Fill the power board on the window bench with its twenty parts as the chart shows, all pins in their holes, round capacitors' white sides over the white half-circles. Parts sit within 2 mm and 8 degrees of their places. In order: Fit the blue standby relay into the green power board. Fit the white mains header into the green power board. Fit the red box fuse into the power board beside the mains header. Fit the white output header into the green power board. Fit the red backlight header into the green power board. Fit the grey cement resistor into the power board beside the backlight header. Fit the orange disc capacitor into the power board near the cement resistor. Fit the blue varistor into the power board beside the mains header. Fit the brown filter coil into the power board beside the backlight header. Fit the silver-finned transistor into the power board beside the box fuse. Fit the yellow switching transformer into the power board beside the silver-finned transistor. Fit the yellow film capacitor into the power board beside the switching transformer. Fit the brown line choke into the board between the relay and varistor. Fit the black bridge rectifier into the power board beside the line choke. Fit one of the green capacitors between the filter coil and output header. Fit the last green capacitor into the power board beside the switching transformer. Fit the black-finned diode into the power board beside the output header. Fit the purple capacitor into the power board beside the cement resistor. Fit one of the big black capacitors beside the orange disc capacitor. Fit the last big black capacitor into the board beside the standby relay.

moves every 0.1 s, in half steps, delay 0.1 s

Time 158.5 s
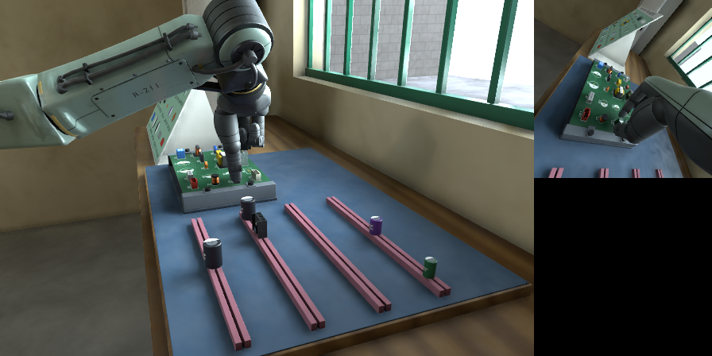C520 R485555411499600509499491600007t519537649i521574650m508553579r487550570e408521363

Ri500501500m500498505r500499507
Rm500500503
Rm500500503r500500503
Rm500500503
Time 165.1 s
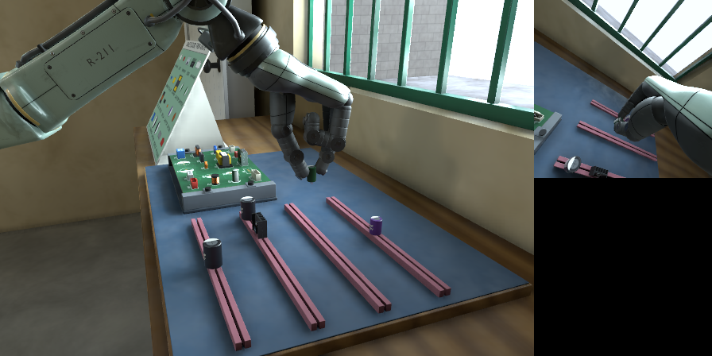C520 R510545386507600502597492522001t520542649i522569650m508554578r487551569e400525362

R432502583
R432502583500502502500
R432500581
R430504581502502502500
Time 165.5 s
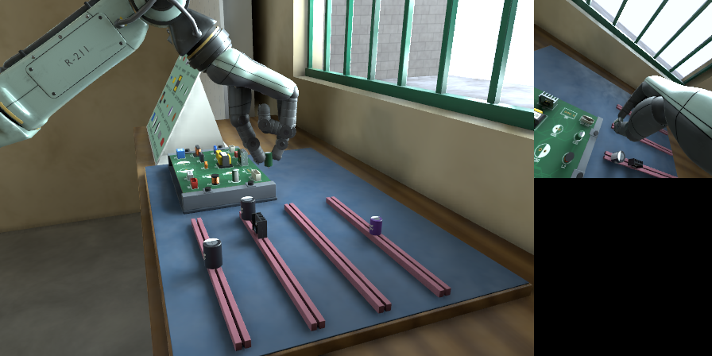C520 R495545404507600502598493520001t520542649i522569650m508554578r487551569e390529367

R432510577
R444520565
R459530549
R478534529
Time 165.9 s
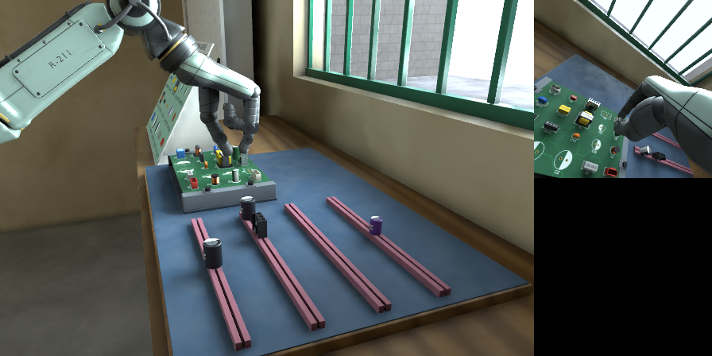C520 R482549419507600503598493519001t520542649i522569650m508554578r487551569e382531369

R490532511
R498520502
hold
R500500500
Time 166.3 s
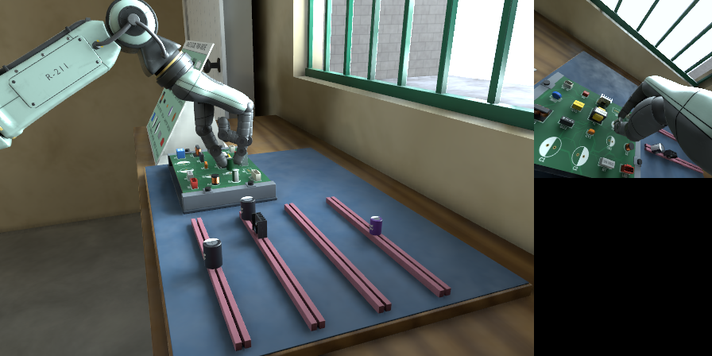C520 R481553420506600503598493520001t520542649i522569650m508554578r487551569e380531368

R500500500500502500500
hold
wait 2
R498502500
R498504500
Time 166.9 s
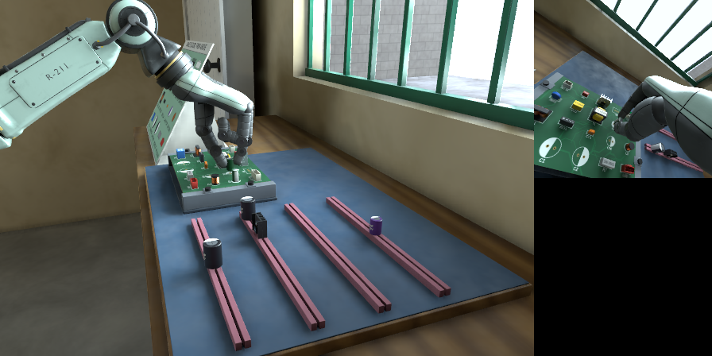C520 R481553420506600503598493519001t520542649i522569650m508554578r487551569e380531368

R500506500
R500506498
hold
R500500500
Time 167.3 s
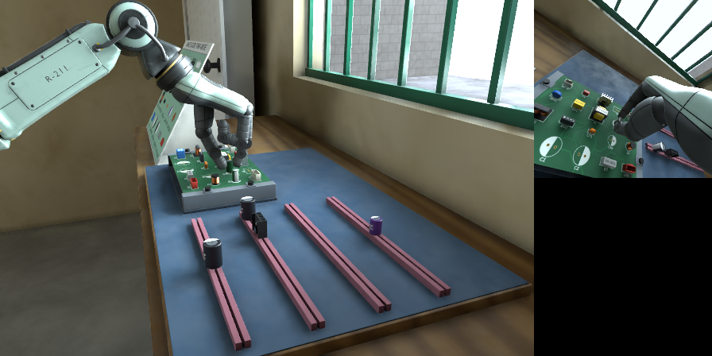C520 R481555420506600503598494519001t520542649i522569650m508554578r487551569e379532368

hold
hold
R500502500
R500504498t501505499i501496499
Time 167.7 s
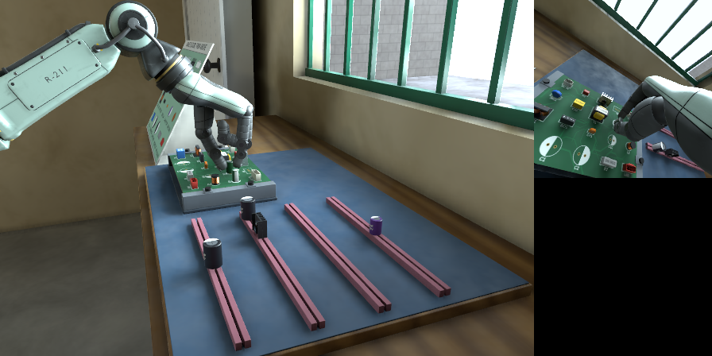C520 R481555420506600503598493519001t520542649i522569650m508554578r487551569e379532368

Rt500502500i500499500
Rt500499500i500501500
hold
R500502500t500499500i500501500
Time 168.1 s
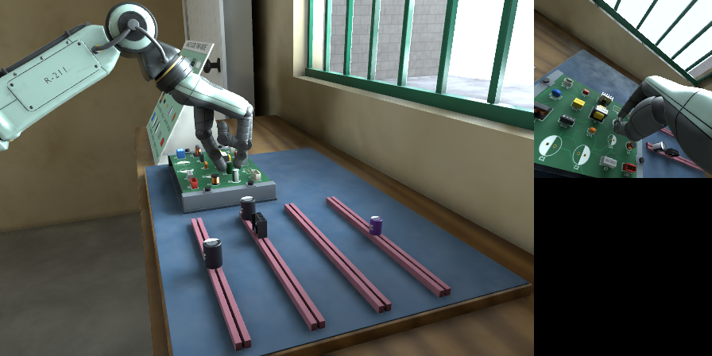C520 R481555420506600503598493519003t520540649i522571650m508554578r487551569e379532368

Rt500499500
Rt500497500i499503500
hold
Rm500500502r500499502
